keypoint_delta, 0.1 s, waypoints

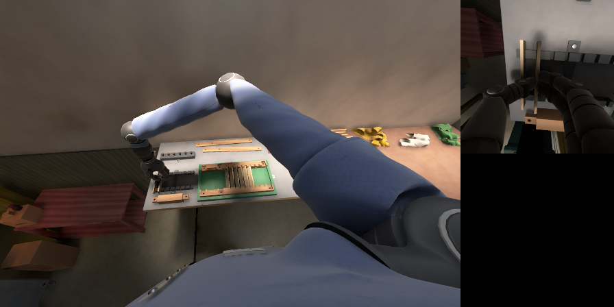R -407 786 453, -5 100 0, 99 5 9, 0, tips 0 -12 176, 15 10 178, -15 11 177. Base. Head -15 50. Camera 836, 0 77 63, 100 0 0

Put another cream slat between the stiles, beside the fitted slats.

R520460500504500500496500500t500522489i500482491m500484493 B500500500 E502501
